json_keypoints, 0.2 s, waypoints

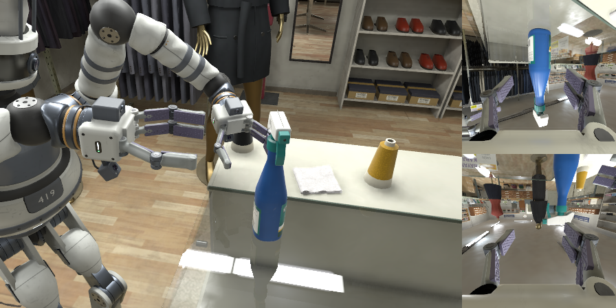R 507 43 254, 86 49 -11, -50 87 0, 87. L 510 226 120, 75 -58 -31, 61 79 1, 93. Camera 766 -275 507, -43 71 -56, 85 53 2
{"right": {"points": [403.8, -16.6, 266.7, 534.0, -4.0, 254.0, 480.6, 89.3, 253.7]}, "left": {"points": [419.1, 295.7, 157.2, 544.0, 270.4, 120.8, 475.0, 181.5, 119.9]}}

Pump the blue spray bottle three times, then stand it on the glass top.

{"right": {"points": [404.4, -17.3, 267.3, 534.5, -3.6, 254.4, 480.3, 89.3, 254.4]}, "left": {"points": [414.9, 300.2, 160.9, 539.4, 273.6, 124.0, 469.6, 185.2, 124.0]}}
